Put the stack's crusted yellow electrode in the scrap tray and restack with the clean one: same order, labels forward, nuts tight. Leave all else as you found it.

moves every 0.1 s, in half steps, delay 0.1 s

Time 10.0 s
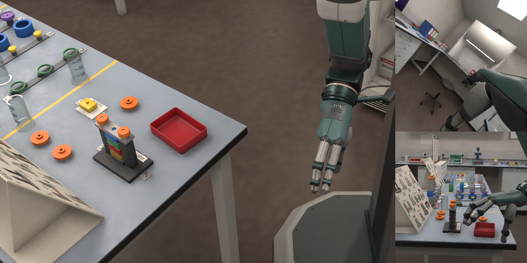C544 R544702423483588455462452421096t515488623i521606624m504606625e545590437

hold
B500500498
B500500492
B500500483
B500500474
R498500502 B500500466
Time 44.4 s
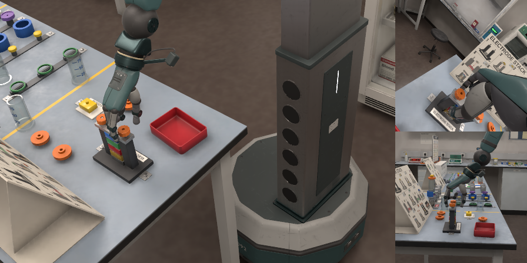C544 R442711476500600500438500421030t515520625i515586626m506544574e485584537

Rt500501500i500497500m500499500
Ri500495500
Rt499493501m500500501
R500500500t500497500
Rt500499500
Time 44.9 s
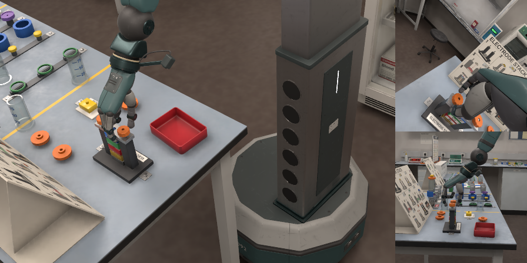C544 R441711474500600500438500421021t515522624i516573625m506543574e485585537

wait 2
Rt500505500i499495500
hold
Ri500495500
Rt500504500i500494500
Rt500504500i500494500
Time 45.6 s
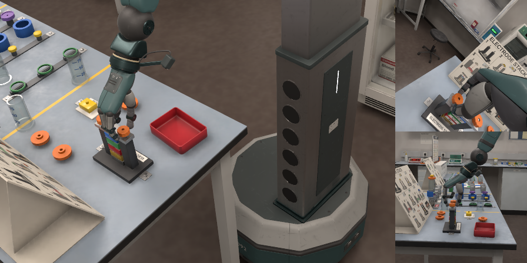C544 R441711474500600500438500421014t515526624i515567626m506544574e485585537

Rt500499500i500498500
Rt500504499i501495498
Rt501508498i502492497m500500497
Rt501511497i501490497
Ri501491498m500500497
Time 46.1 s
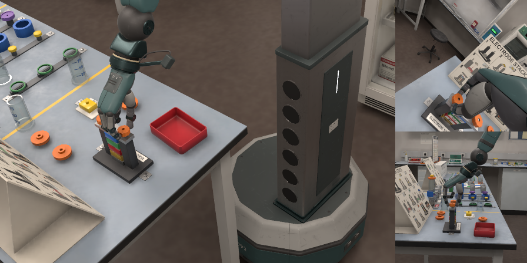C544 R441711474500600500438500421012t515527624i516564625m506544572e485585537

Rm500500497
Rm500500497
Ri502490497m500500497
hold
Rm500500497
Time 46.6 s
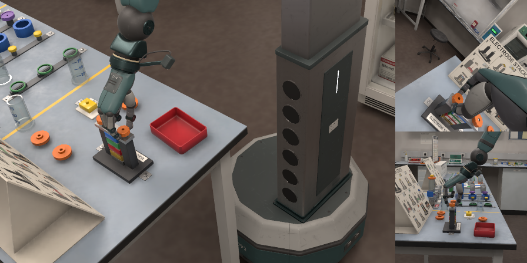C544 R441711474500600500438500421011t515528624i515565625m507544568e485585537

R500490500
R500476500m500500497
R502464504
R503458508
R508464519m500501498
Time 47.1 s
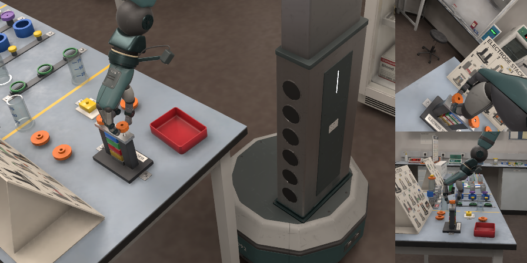C544 R441706475500600500438500421011t515528624i516564625m507544564e486578538

R513476533500502500500
R520488550
R526492565500504500500
R531494579500506500500
R536496594500506500500
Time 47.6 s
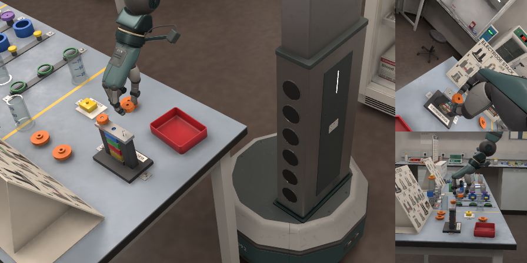C544 R446701487500600500436499423012t515528624i516564625m507545562e485568542

R539500600502508500500
R539504602502508498500
R539510602502508498500
R539520600500510500500
R534538591500510500500
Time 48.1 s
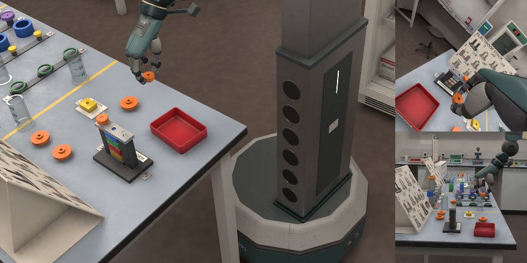C544 R456702513500600500431500428012t515528624i516564625m507545562e482563547

R529560579502508500500
R521582560502506500500
R511598533
R505602514500502500500
R502596504
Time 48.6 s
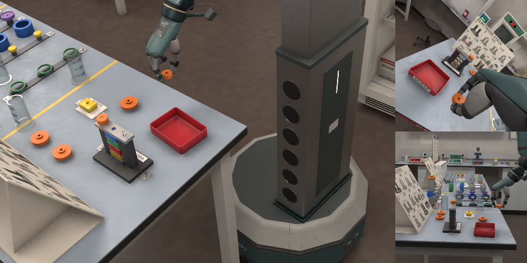C544 R462722529500600500427500431012t515528624i516564625m507545562e476584546

R502580502
R500558502
R500538500t502510498
R500522500
R500510500
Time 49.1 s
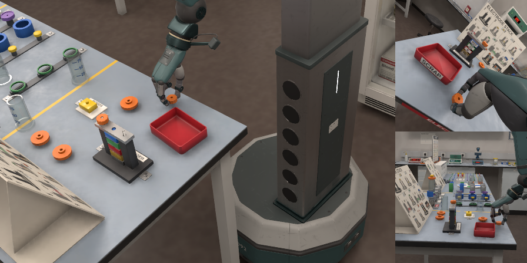C544 R462739529500600500427500432012t516528624i516564625m507545562e475598546

hold
hold
R500500500
hold
Rt500505499i500495499
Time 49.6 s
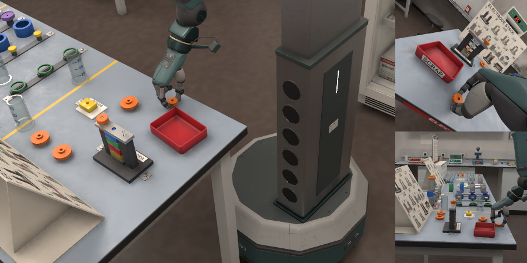C544 R462739529500600500427500432012t516528624i516564625m507545562e475599546

Rt500499500i500499500
Rt500498500i500502500
Rt500496500i500504500
Rt500495500i500507500m500499503
Rm500498507
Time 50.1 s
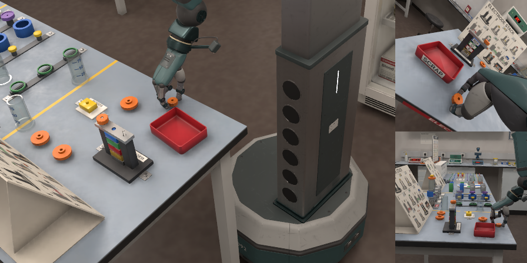C544 R462739529500600500427500432018t516523624i516569625m507545563e475599546

Rm500499509
Rt499499500
R500490500t499498500i499502500m500501505
R500472500
R498444498i500501500
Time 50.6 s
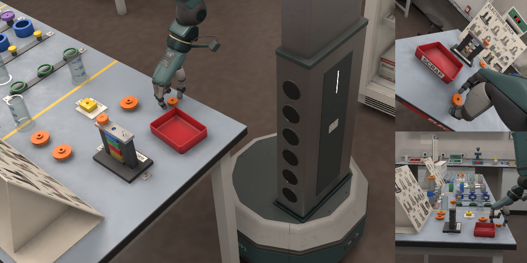C544 R462737529500600500427500432024t515520624i515573625m507544573e475596546

R495416493
R487402485
R478402472
R466410457500498500500
R453424442
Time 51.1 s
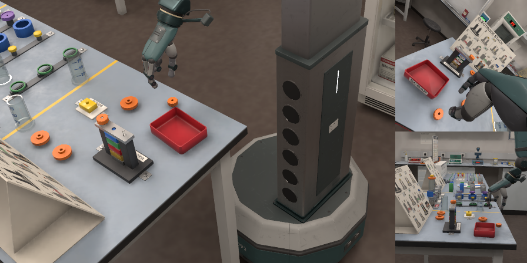C544 R457713523500600500427499431024t515520624i515574626m507544574e477573547

R442446430502498500500
R435466422502496500500
R431482415
R431494415500498500500
R433500418
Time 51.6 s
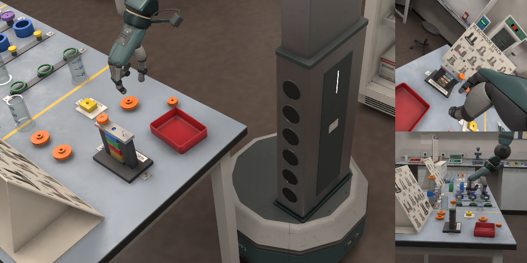C544 R442705505500600500429500429024t515520624i515574626m507544574e480568547

R437502424
R447502437498498502500
R462502452
R477504470
R487504485500500500500
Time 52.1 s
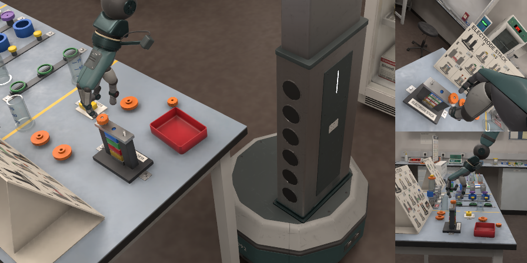C544 R428706487500600500430500428024t515520624i515574626m507544574e479579544

R495504493
hold
hold
hold
R497510506483530488500
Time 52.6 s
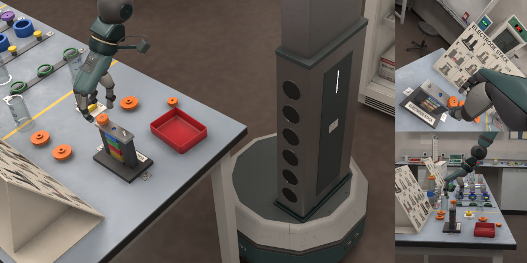C544 R427706486500600500430500428024t515520624i515574626m507544574e479580544

R495520510464560475500
R497526512452570472500
R499524512446568475500t500505500i500495500
R501522512437564482500
R503518512437554486500t500505500i500495500
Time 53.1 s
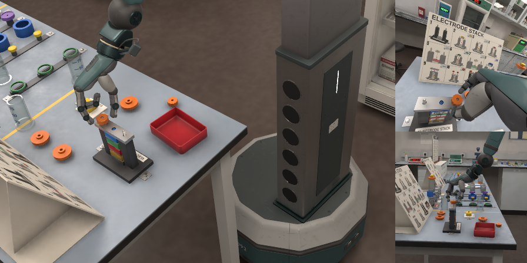C544 R427712487509588454402499479019t515523624i515570626m507544574e476587545

R503510510459534492500t500504500i500495500
R499502506482512498500t500504500i500495500
R500500502t500504500i500494500
R500500500500500500500t500501500i500499500
Rt501515496i502484495m500500499
